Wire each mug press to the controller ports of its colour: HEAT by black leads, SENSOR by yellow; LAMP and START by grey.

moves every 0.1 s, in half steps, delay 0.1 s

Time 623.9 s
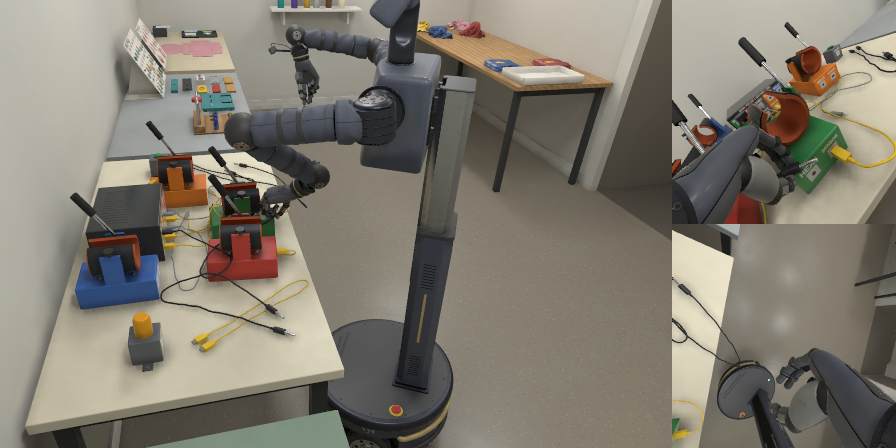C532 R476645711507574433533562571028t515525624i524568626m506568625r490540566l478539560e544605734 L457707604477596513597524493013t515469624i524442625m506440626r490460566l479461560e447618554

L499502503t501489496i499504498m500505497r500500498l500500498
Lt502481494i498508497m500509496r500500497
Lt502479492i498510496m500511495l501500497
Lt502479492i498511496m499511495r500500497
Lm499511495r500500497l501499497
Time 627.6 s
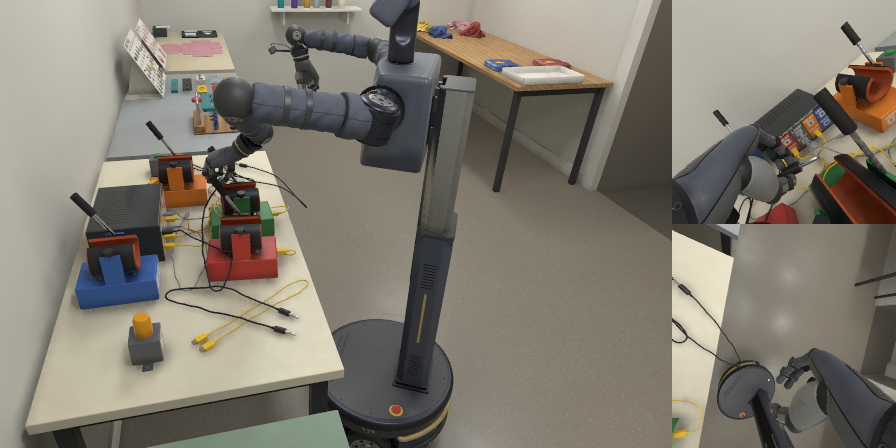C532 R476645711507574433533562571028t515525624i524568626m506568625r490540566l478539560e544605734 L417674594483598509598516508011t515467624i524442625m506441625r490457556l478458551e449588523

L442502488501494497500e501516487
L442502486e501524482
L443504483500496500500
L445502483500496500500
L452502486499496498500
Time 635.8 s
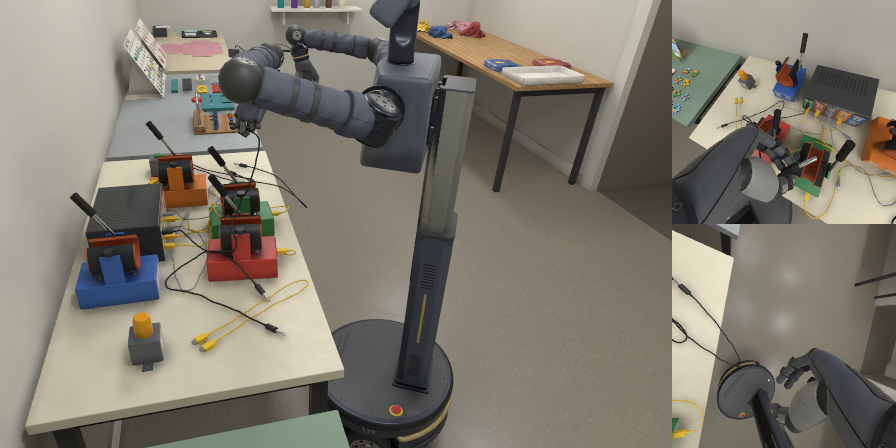C532 R476645711507574433533562571028t515525624i524568626m506568625r490540566l478539560e544605734 L443634600489587549539458582010t515466624i523442625m505441625r490457556l478458551e453576519

L570556507495482489500t501485495
L567560508495480489500t501482494i499508497m500509496
L566562511496480491500t501485495i499506498m500507497
L562566512496482491500
L558568514492482492500e488528573
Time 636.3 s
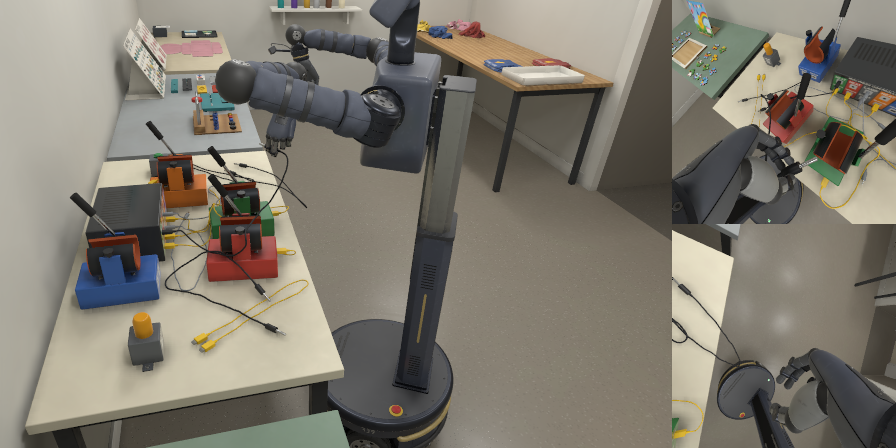C532 R476645711507574433533562571028t515525624i524568626m506568625r490540566l478539560e544605734 L462650602489590543520460589010t515467624i524442625m506440625r490457556l478458551e449581533

L555570516487482495500
L549574518483484496500t501485495i499507497m500509496
L544578520483484496500t501486496i499507498
L537580521485482496500
L533580521485482496500t501483495i498507498
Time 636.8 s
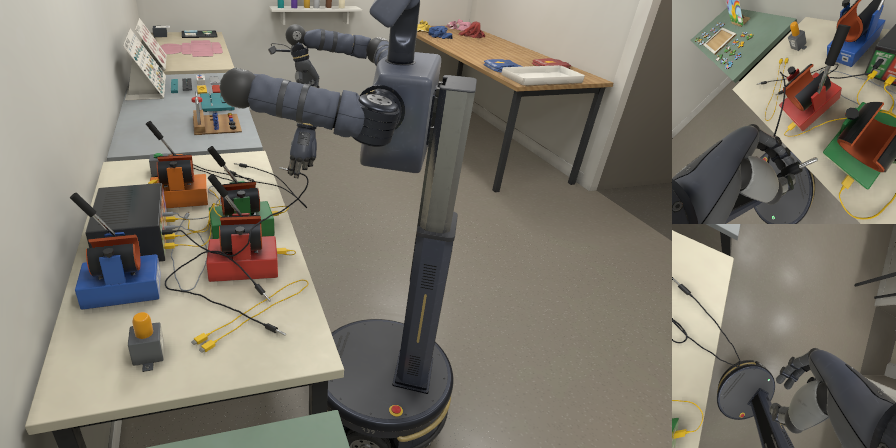C532 R476645712507574433533562571028t515525624i524568626m506568625r490540566l478539560e544605734 L477672607487595528502472596011t515467624i524443625m506440625r490457556l478458551e447595559

L529582522485482496500t501484495
L524584525484482494500t502482493i498507497m499510495
L516586526484482494500t502480493i498509497m499511495e520598541
L511586526483484496500t503479492i498509496e524620525
L506586524483486496500e532620519
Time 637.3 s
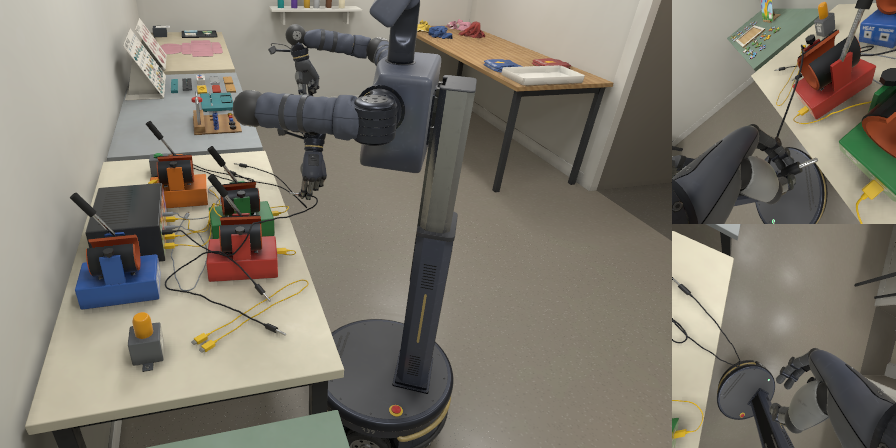C532 R476645712507574433533562571028t515525624i524568626m506568625r490540566l478539560e544605734 L483693612487598513486485598010t515467624i523443625m506440625r490457556l478458551e450612571

L501580523483488496500e540608517
L500562520488490497500e538584512
L497542514493492499500e529558507
L497520508i499509497m499513494e514530503
L499506503498500501500t502491497m500507497
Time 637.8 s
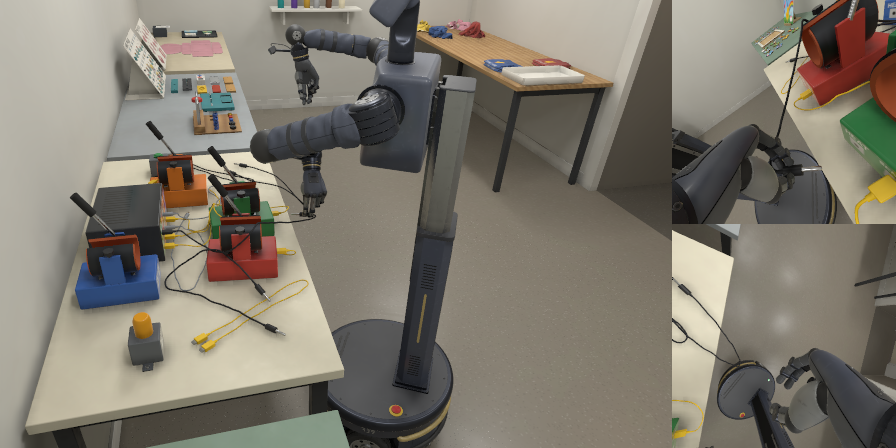C532 R476645711507574433533562571028t515525624i524568626m506568625r490540566l478539560e544605734 L484712617490599498475500597000t515458621i522447623m506444624r490457556l478458551e459638576

Lt502491496i499506498m500504498r499500500
Lt499508504i501498502m501497503r500503510l501502509
Lt499505504i501500502m501499503
Li501501501m500500502
Lt500498501i500504500m500503501
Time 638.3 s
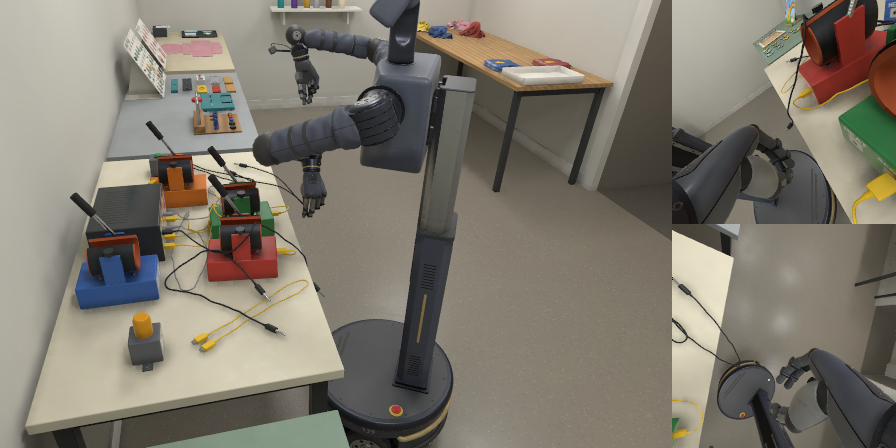C532 R476645711507574433533562571028t515525624i524568626m506568625r490540566l478539560e544605734 L484713617490599497475501597000t515460623i524446625m506447624r490460563l479461558e460639576

Lt501495498i499503499m500502499
Lt502486495i498507498m500506497r500499498l500500498
Lt503478491i497510496m499510495r500500497
Lt502485494i498507497m499507497l501500497
Lt501495498i499503499m499503499r500500497l501500497
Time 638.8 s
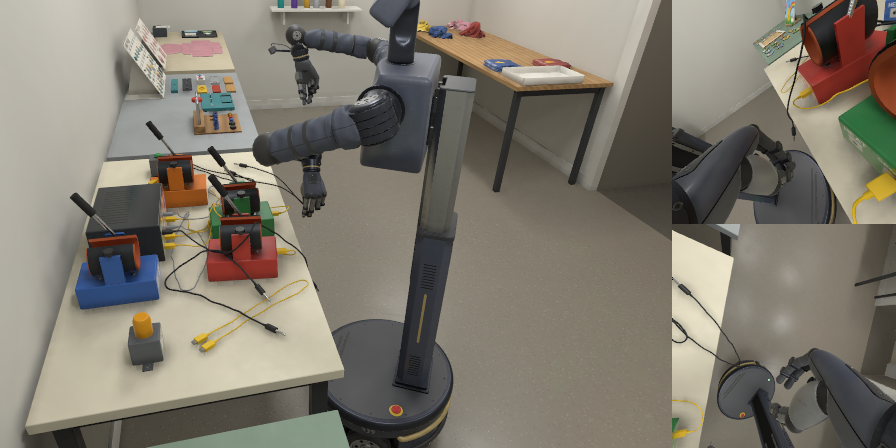C532 R476645711507574433533562571028t515525624i524568626m506568625r490540566l478539560e544605734 L484713617490599497475500597000t515456623i524450625m507449624r490460564l479460558e460639576

Lt500499500i500501500m500501500r500500497
Lm499500500r500500497l500500498
Lt500498499m500500499r500499498l500500498
Lt500497499m500501499l500499499
Lr499499500
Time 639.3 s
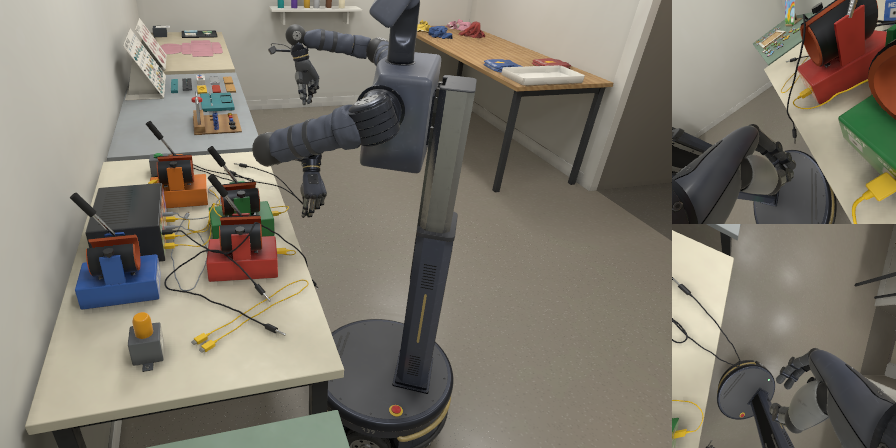C532 R476645711507574433533562571028t515525624i524568626m506568625r490540566l478539560e544605734 L484713617490599497475500597000t515457624i524449626m506449625r491460560l479460554e460639576

Lt501497499i499502499m500502500
hold
hold
hold
hold
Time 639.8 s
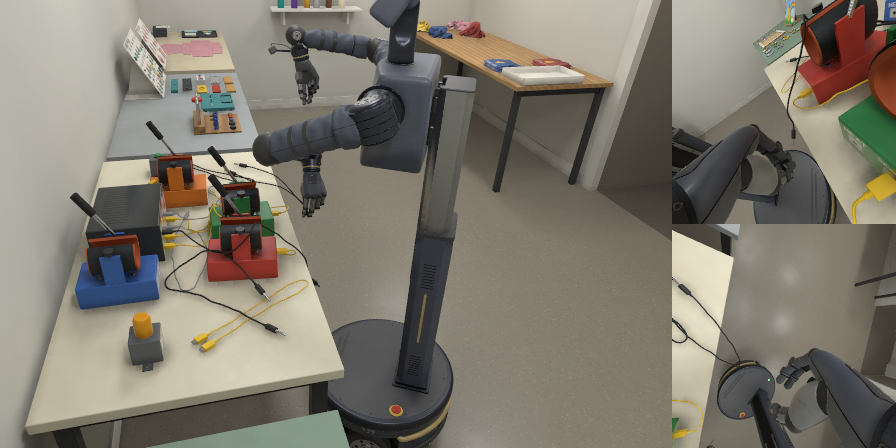C532 R476645711507574433533562571028t515525624i524568626m506568625r490540566l478539560e544605734 L484713617490599497475500597000t515458624i524449625m506449625r490459560l479459554e460639576

hold
hold
hold
hold
hold
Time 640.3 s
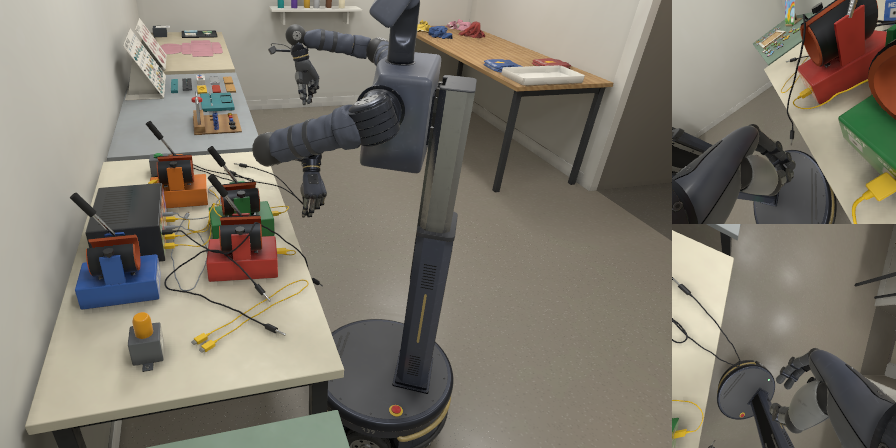C532 R476645711507574433533562571028t515525624i524568626m506568625r490540566l478539560e544605734 L484713617490599497475500597000t515458624i524449625m506449625r490459560l479459554e460639576

hold
hold
hold
hold
hold
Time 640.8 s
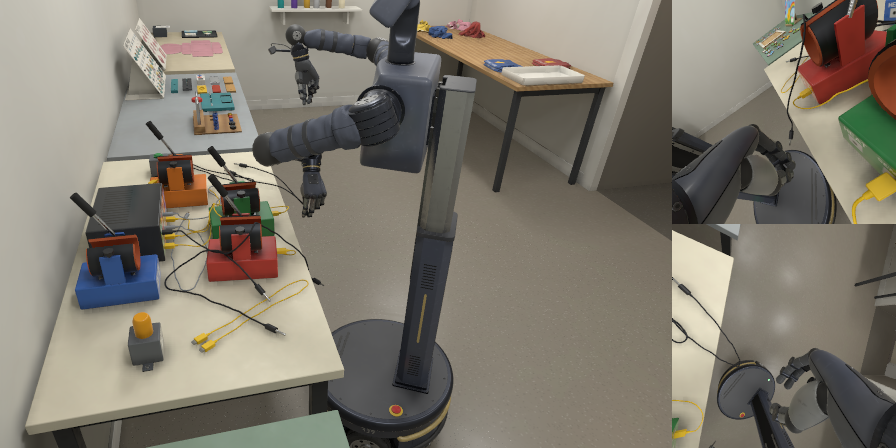C532 R476645711507574433533562571028t515525624i524568626m506568625r490540566l478539560e544605734 L484713617490599497475500597000t515458624i524449625m506449625r490459560l479459554e460639576

hold
hold
hold
hold
hold
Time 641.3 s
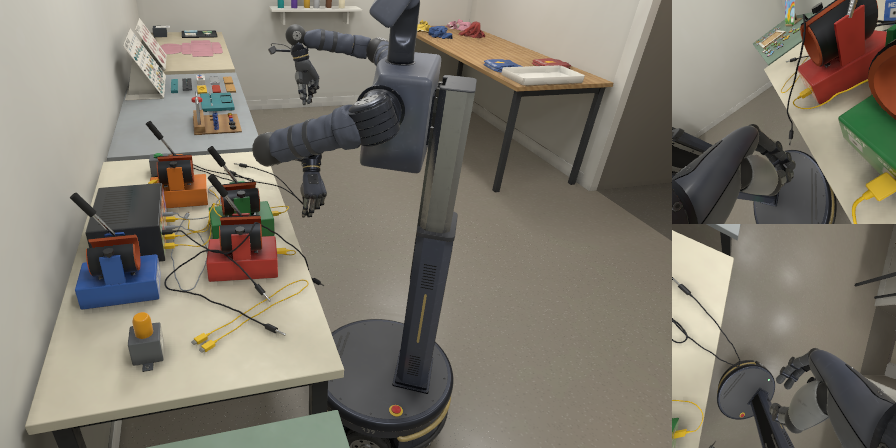C532 R476645711507574433533562571028t515525624i524568626m506568625r490540566l478539560e544605734 L484713617490599497475500597000t515458624i524449625m506449625r490459560l479459554e460639576

hold
L501498497
L499488483t500499500i500500499m500499500r500500501l501500501e493506479
L496476467503500501500t500506500i501493500m500492500r500500502l501501502e485508456
L496464450505500502500t500514500i502486500m500486500r500501505l501502503e471482447
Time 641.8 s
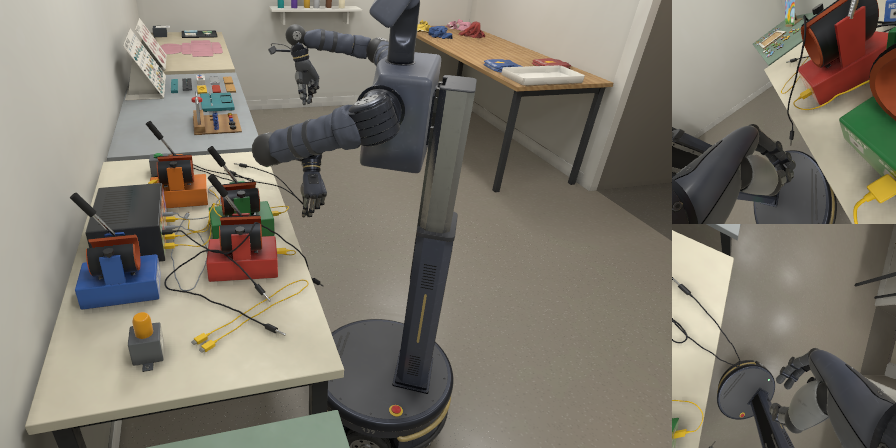C532 R476645712507574433533562571028t515525624i524568626m506568625r490540566l478539560e544605734 L484712616490599497475500597000t515458624i524449625m506449625r490459560l479459555e459639574

L494456437507500501500t500515500i500485500m500485500l500502503e458446448
L493456429504498500500r500500504e456434445
L496462425504498500500l500500502e466448436
L497468423504498500500
L498472420504500500500e478458429
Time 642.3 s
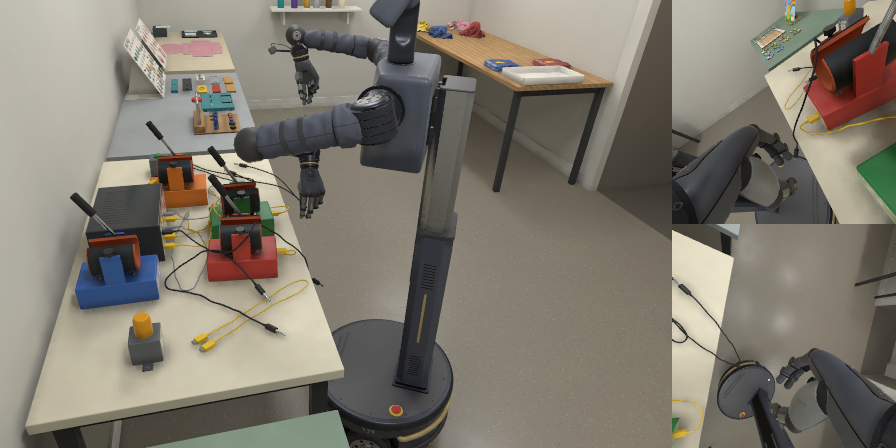C532 R476645711507574433533562571028t515525624i524568626m506568625r490540566l478539560e544605734 L482701599488599502474495597025t515473624i524433625m506433625r490460566l479462559e450629559

L498478420505500502500e482452434
L500484426e487460436
L501488441503498501500
L500492461
L498496481502500499500
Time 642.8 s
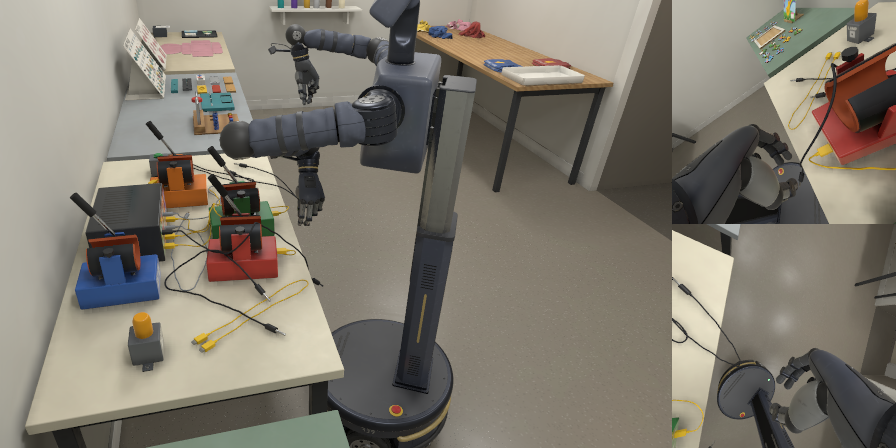C532 R476645711507574433533562571028t515525624i524568626m506568625r490540566l478539560e544605734 L482695579487599507474490596026t515473624i524433625m506432625r490460566l479461560e446618539

L499498494
hold
hold
hold
hold
hold
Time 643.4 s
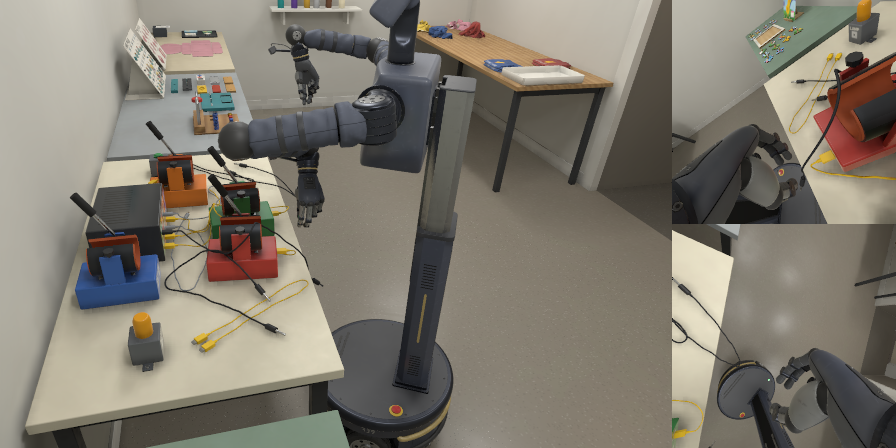C532 R476645711507574433533562571028t515525624i524568626m506568625r490540566l478539560e544605734 L482695577487599508474489596026t515473624i524433625m506432625r490460566l479461560e446618537

hold
L501510493496500517500t500498500i500502500m500502500
L503518486493500534500t500496500i500501500r500500499
L503524481489500544500t500499500i500502500r500501500
L502526480489500550500t500496499m500502499r500500499
L502530480490500552500t500501500m500501500r500500501
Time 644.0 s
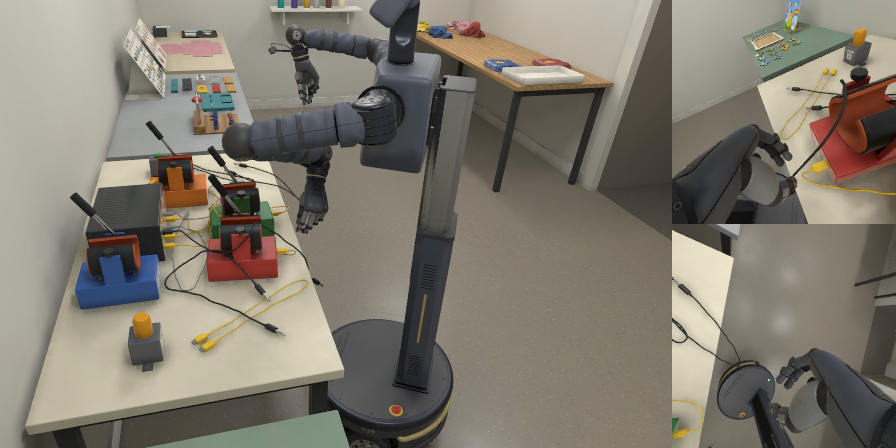C532 R476645711507574433533562571028t515525624i524568626m506568625r490540566l478539560e544605734 L481700573458591501478489597021t515471624i524435625m506434625r490460566l479461560e447624549

L498530481489500550500t500496499i499501500m500502499r500500499l500499499
L494530485489500550500t501490498i499504499m500505499r500500497l500500498
L491530489492500547500t501485496i499506499m500507498l501500497
L483526492495500528500t500505501i501499500m500498501r500500501l500500501
L478524494498500510500i501496501
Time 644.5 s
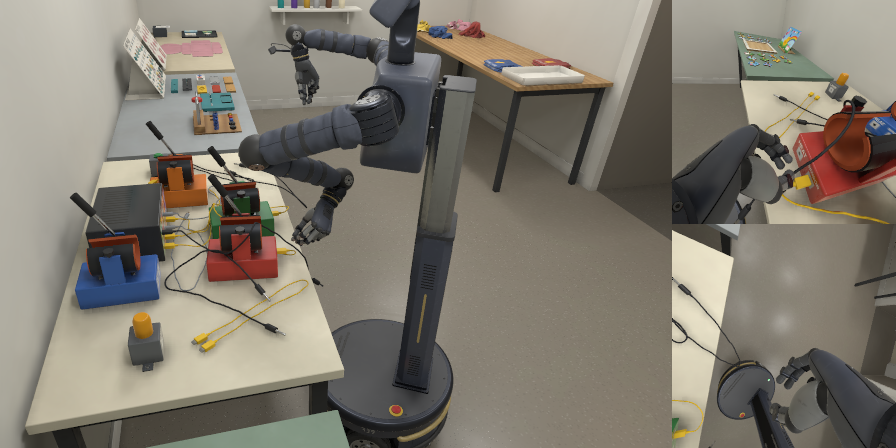C532 R476645711507574433533562571028t515525624i524568626m506568625r490540566l478539560e544605734 L478706570426567495483488598005t516460621i523439624m506440623r490460563l479461557e453635562

L478520494i501496501l500500502
L483516496t499499502i500502501m500503501
L491508500i500504500
Lt500495500i500505500m500505500
L500500500t500493500i500506500m500506500
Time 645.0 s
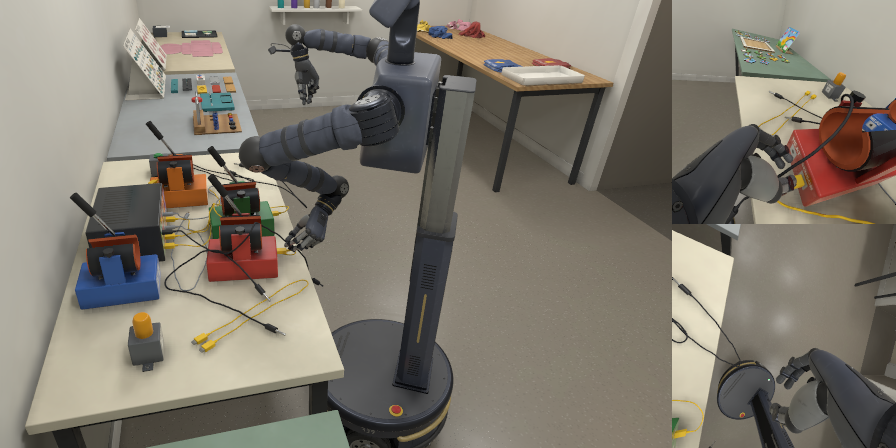C532 R476645711507574433533562571028t515525624i524568626m506568625r490540566l478539560e544605734 L474710569425566495483488598014t515467625i524438625m506439626r490460566l479461559e454636561

Lt500494499m500506499
Lt500495500i500505500m500506500
Lt500495500i500506500m500505500
Lt500495500i500506500m500505500
Lt500492499i500507499m500506499
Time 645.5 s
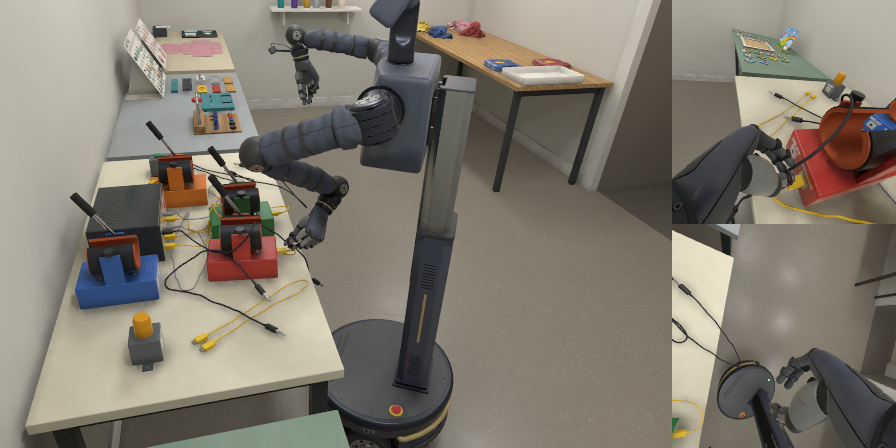C532 R476645711507574433533562571028t515525624i524568626m506568625r490540566l478539560e544605734 L474710569425566495483488598002t515462625i524445626m506446626r490460566l479461559e454636561

Lt500494499i499508498m500507499
Lt500492498i499505499m500504498
Lt501485495i497508497m499507496r500500498l500500499
Lt501477492i496510496m499510494r500500497l501500497
Lt502476491i496512496m499512494
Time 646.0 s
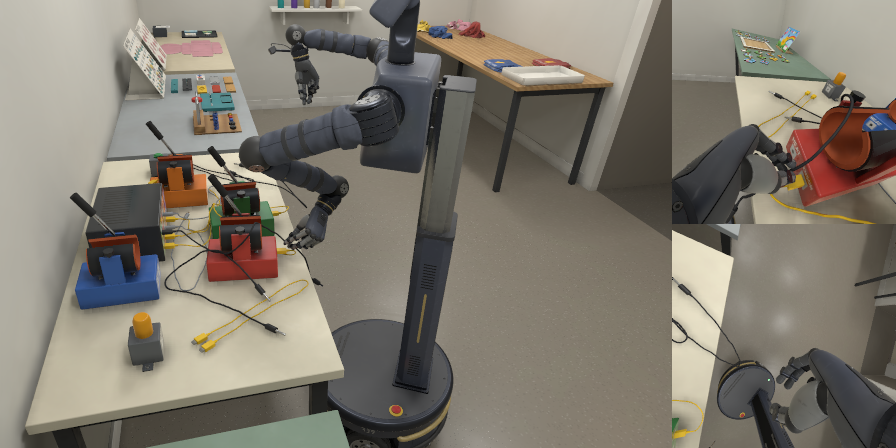C532 R476645711507574433533562571028t515525624i524568626m506568625r490540566l478539560e544605734 L474710569425566495483488598000t515462626i524448626m506447627r490460565l478461559e453636561

Lm499511494r500500497l501499497
Lr500500497l501499497
hold
Lr500500497l500500498
Ll500500498
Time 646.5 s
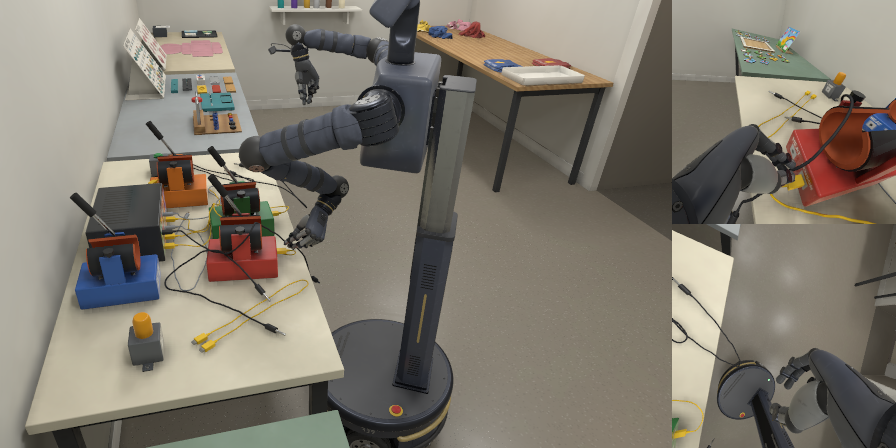C532 R476645711507574433533562571028t515525624i524568626m506568625r490540566l478539560e544605734 L474710569425566495483488598000t515462626i524448626m507448626r490460561l479460554e453636561

Lr500499497l500500498
Ll500499498
hold
Lr499499499
Ll500499499
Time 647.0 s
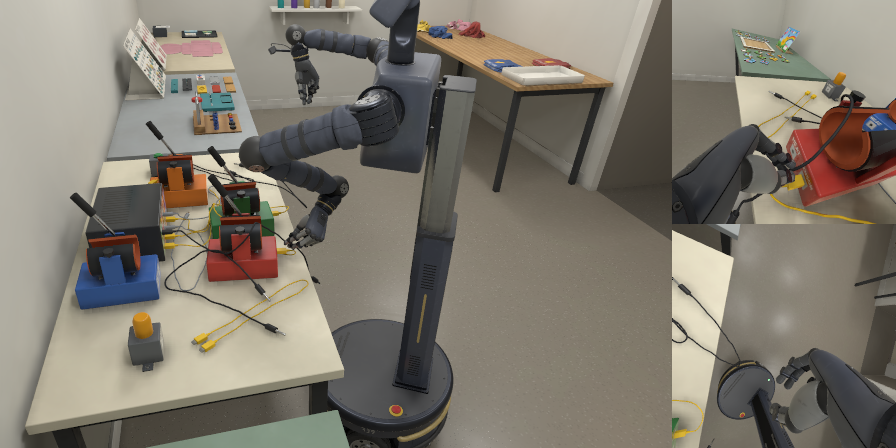C532 R476645711507574433533562571028t515525624i524568626m506568625r490540566l478539560e544605734 L474710569425566495483488598000t515462626i524448626m507448626r490459557l479459552e453636561

Lr500499499
Lr500499499
hold
Lr500499499
hold
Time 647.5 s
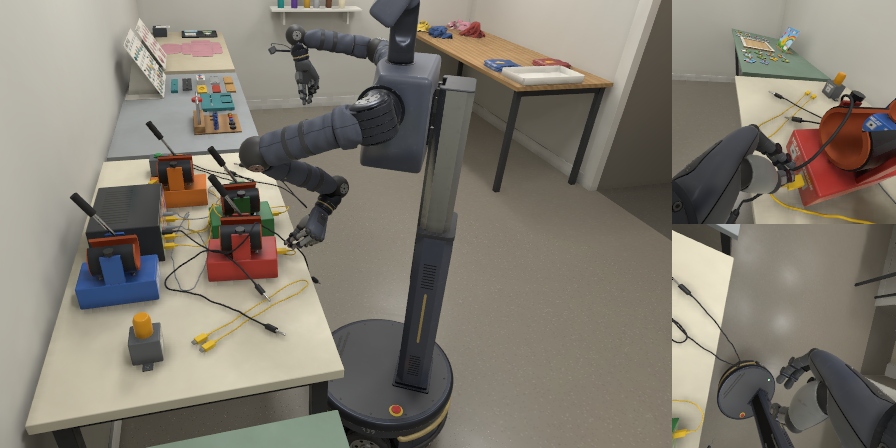C532 R476645711507574433533562571028t515525624i524568626m506568625r490540566l478539560e544605734 L474710569425566495483488598000t515462626i524448626m507448626r490458556l478458551e453636561

hold
hold
hold
L499484498504500489500
L498470496509498476500
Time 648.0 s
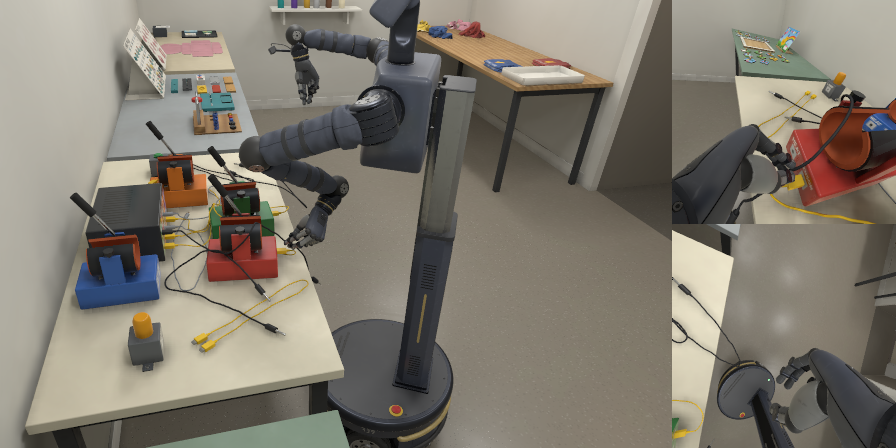C532 R476645711507574433533562571028t515525624i524568626m506568625r490540566l478539560e544605734 L474710569426567495483488598000t515462626i524448626m507448626r490457556l478458551e453636561

L498462494512498468500
L498458494514498468500
L498456494514498468500
L498458494514500468500
L498464494512500473500
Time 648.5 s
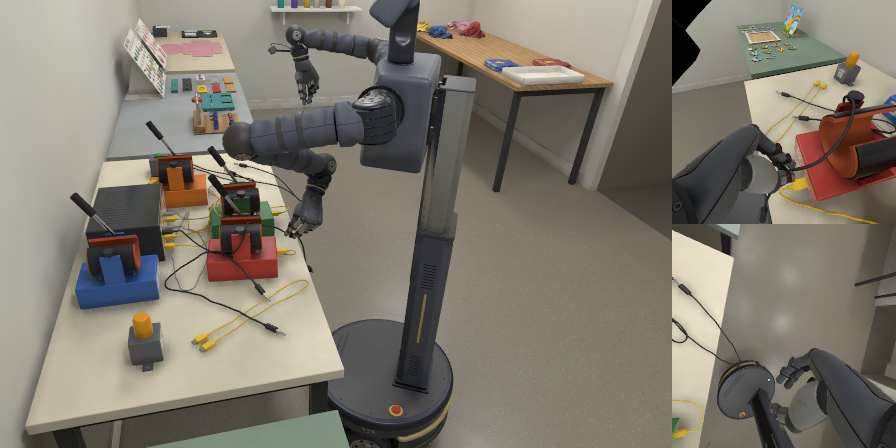C532 R476645711507574433533562571028t515525624i524568626m506568625r490540566l478539560e544605734 L474700568448585503477482596000t515462626i524448626m507448626r490457556l478458551e447622547

L498472496511500480500
L501486497506500489500
L500496500
hold
hold
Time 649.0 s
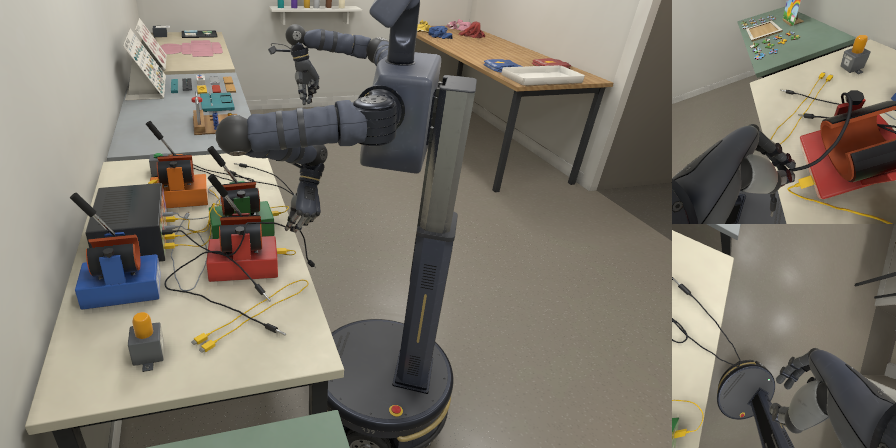C532 R476645711507574433533562571028t515525624i524568626m506568625r490540566l478539560e544605734 L474695568459591509474479594000t515462626i524448626m507448626r490457556l478458551e446613535

hold
hold
hold
hold
L501500497
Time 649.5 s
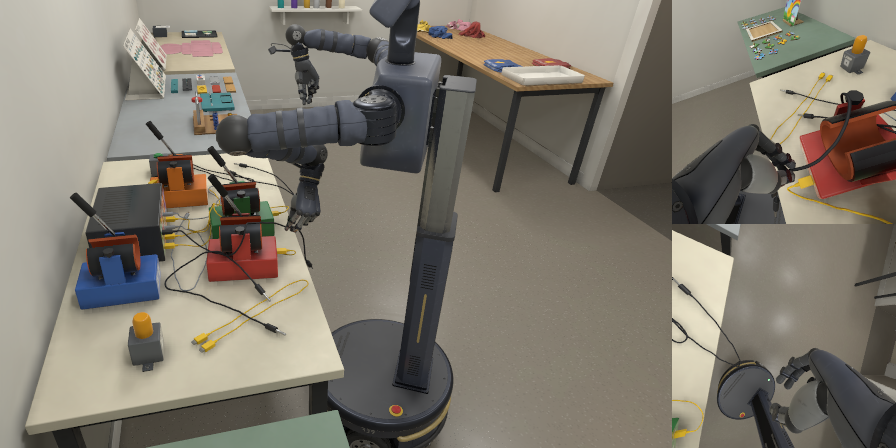C532 R476645711507574433533562571028t515525624i524568626m506568625r490540566l478539560e544605734 L474695568459591509474479594000t515462626i524448626m507448626r490457556l478458551e446614536

hold
hold
hold
hold
hold
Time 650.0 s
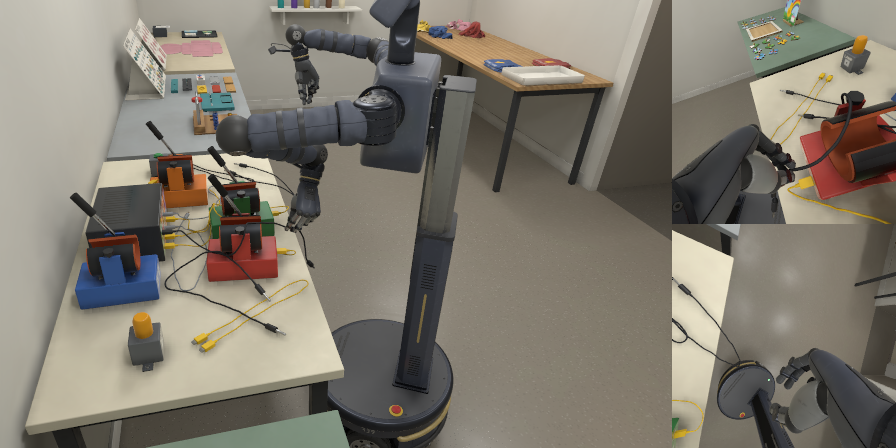C532 R476645711507574433533562571028t515525624i524568626m506568625r490540566l478539560e544605734 L474695567459591509474479594000t515462626i524448626m507448626r490457556l478458551e446614535

L500500500
hold
hold
hold
hold
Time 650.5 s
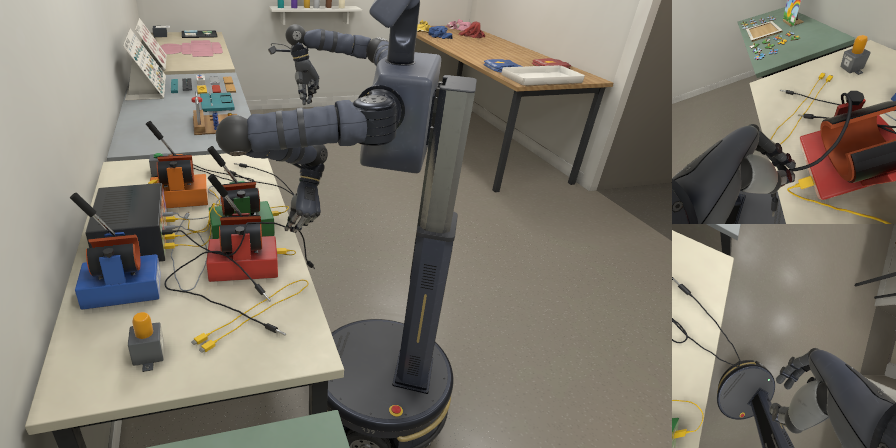C532 R476645711507574433533562571028t515525624i524568626m506568625r490540566l478539560e544605734 L474695567459591509474479594000t515462626i524448626m507448626r490457556l478458551e446614535

hold
hold
hold
hold
L503478501502500488500
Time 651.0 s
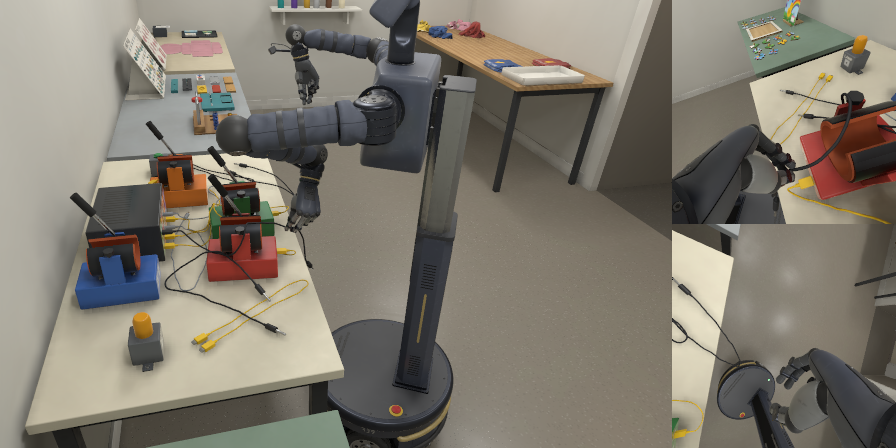C532 R476645711507574433533562571028t515525624i524568626m506568625r490540566l478539560e544605734 L474695567459591509474479594000t515462626i524448626m507448626r490457556l478458551e446614535

L503456501504498479500
L500440500505498472500
L502434499505496467500
L503430501506496465500e515448439
L502430499506496465500e518452442
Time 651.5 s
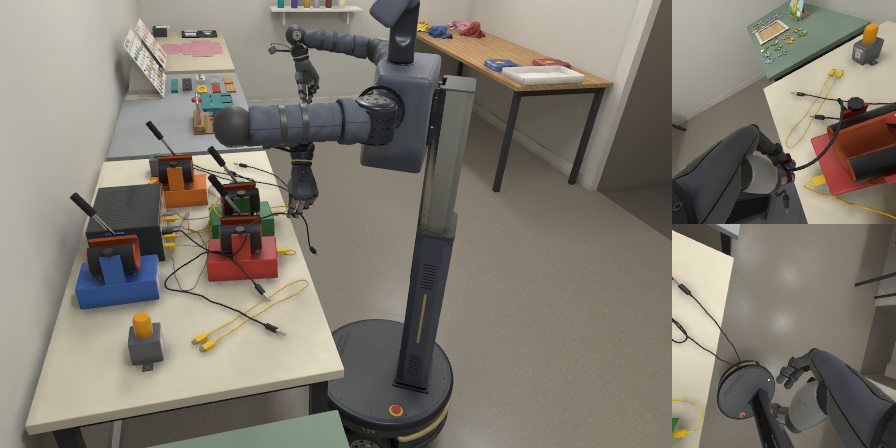C532 R476645711507574433533562571028t515525624i524568626m506568625r490540566l478539560e544605734 L476682568481597512468482593000t515462626i524448626m507448626r490457556l478458551e447604524

L502432488507496466500
L502438475506494469500
L501452456501492478500
L499468442497490488500
L494484435495488493500
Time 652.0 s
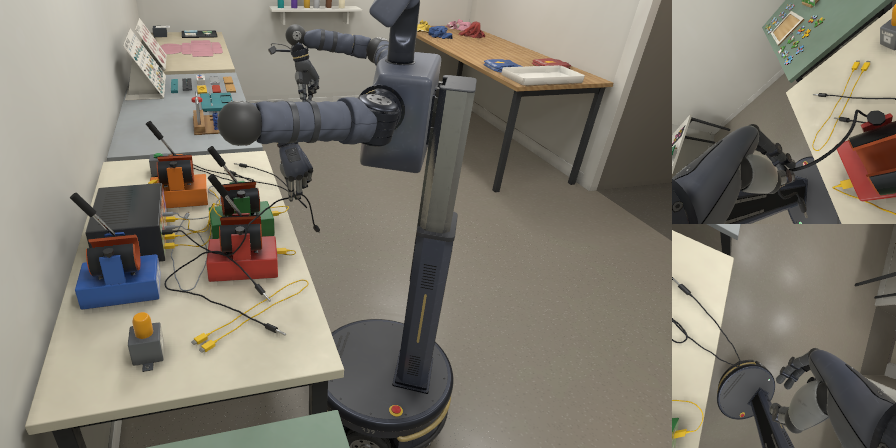C532 R476645711507574433533562571028t515525624i524568626m506568625r490540566l478539560e544605734 L477666561506599516458488590000t515461626i524448626m507448626r490457556l478458551e454595506

L488492433493488494500
L480496434494490496500
L473496438495492498500
L462496442497496503500
L454498448501498506500
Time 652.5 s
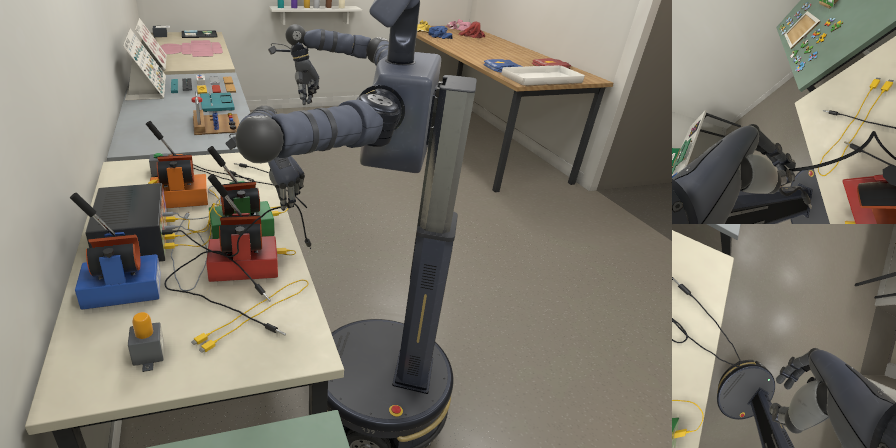C532 R476645711507574433533562571028t515525624i524568626m506568625r490540566l478539560e544605734 L472664544508599513450493586000t515461626i524448626m507448626r490457556l478458551e467596488

L450498454501500508500
L445496458502500510500e532498473
L443494464502500510500e524494481
L442494466500498511500
L439494470500498511500
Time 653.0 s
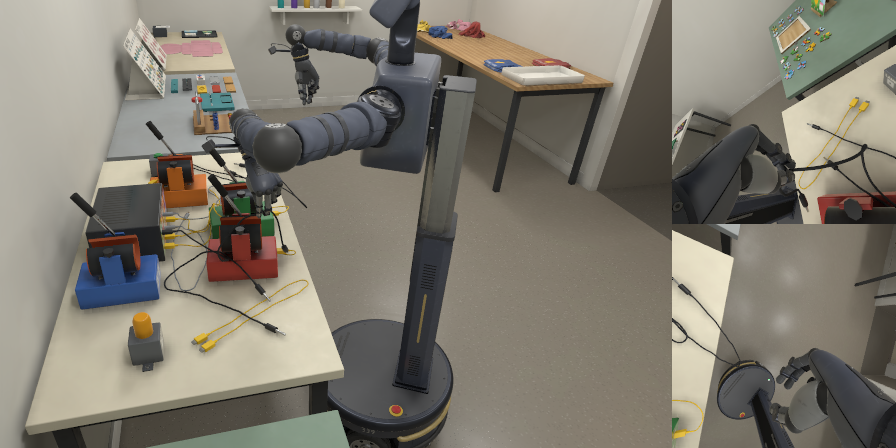C532 R476645711507574433533562571028t515525624i524568626m506568625r490540566l478539560e544605734 L457663532501599515450487586000t515461626i524448626m507448626r490457556l478458551e476597479

L436492473502500510500
L435490480502500510500
L435490485500498511500
L434488487500498511500
L434488489502500510500
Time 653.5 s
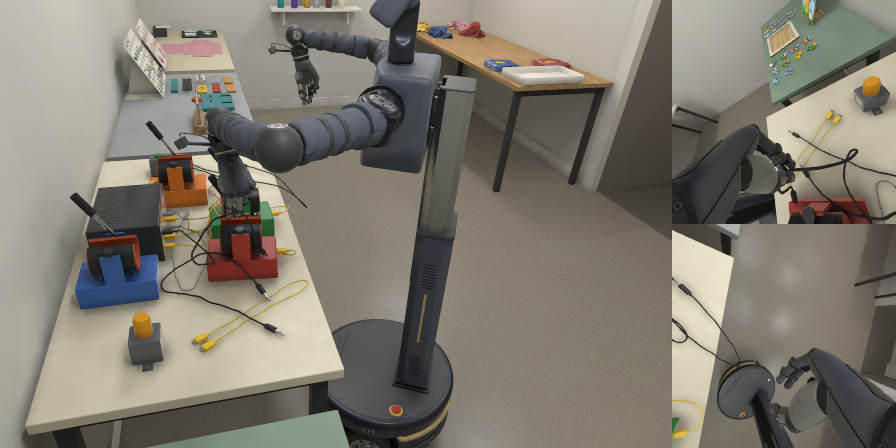C532 R476645711507574433533562571028t515525624i524568626m506568625r490540566l478539560e544605734 L439661526492598516450482585000t515461626i524448626m507448626r490457556l478458551e477596478

L434488489502498510500
L434488489503498512500
L433488492501498513500e485484515
L433488496500498511500e480486520
L433484505502498510500e473490527
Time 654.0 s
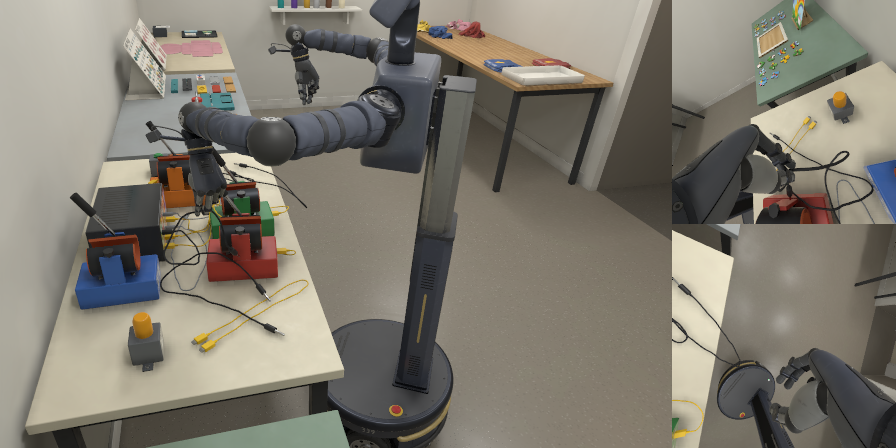C532 R476645711507574433533562571028t515525624i524568626m506568625r490540566l478539560e544605734 L421657523482597518451475584000t515461626i524448626m507448626r490457556l478458551e473594482

L437486516501498508500
L444486531497494508500
L449486544494490507500
L456486554493490505500
L462488558493490505500
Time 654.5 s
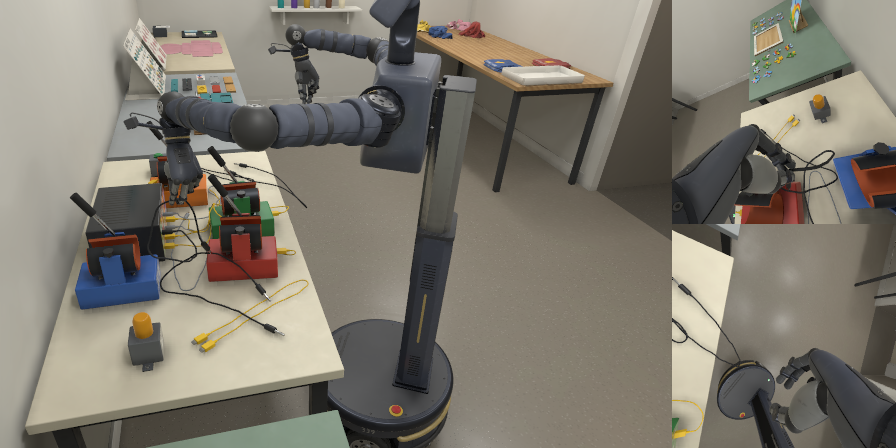C532 R476645711507574433533562571028t515525624i524568626m506568625r490540566l478539560e544605734 L405654531475596515448474581000t515461626i524448626m507448626r490457556l478458551e464592492

L465488561493490505500
L465486561493490505500
L465488561493490505500
L465488559493490505500
L465488561493490505500e472486582
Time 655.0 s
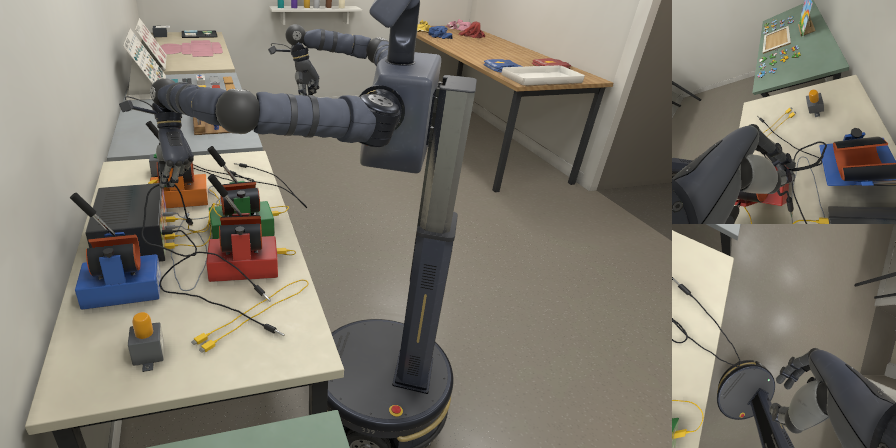C532 R476645711507574433533562571028t515525624i524568626m506568625r490540566l478539560e544605734 L395650547470595506442477578000t515461626i524448626m507448626r490457556l478458551e453590510

L466488558493492505500e476478587
L471488549493494505500
L479492537497494503500
L490498517
hold
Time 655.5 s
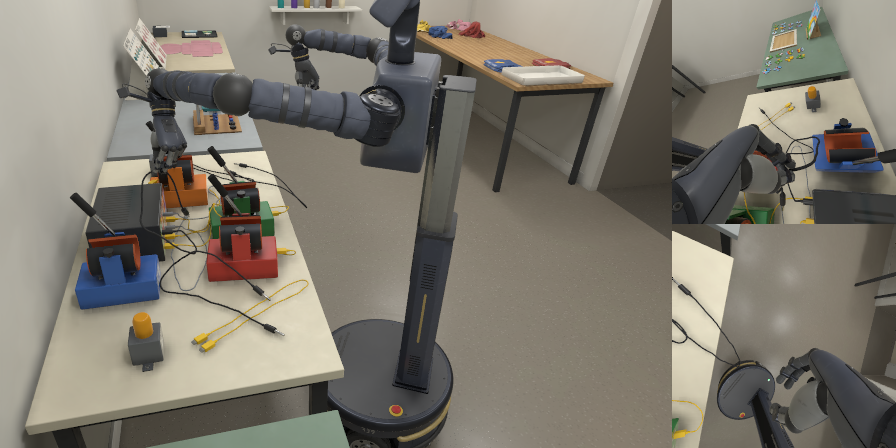C532 R476645712507574433533562571028t515525624i524568626m506568625r490540566l478539560e544605734 L387648560467595499437479574000t515461626i524448626m507448626r490457556l478458551e447588531

hold
hold
L500498500
hold
hold
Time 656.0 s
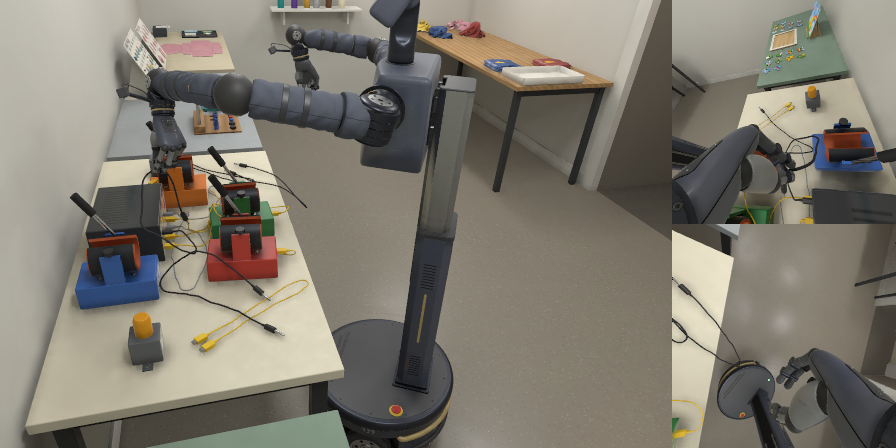C532 R476645711507574433533562571028t515525624i524568626m506568625r490540566l478539560e544605734 L387648559467594499437478574000t515461626i524448626m507448626r490457556l478458551e447588531

hold
hold
hold
hold
hold
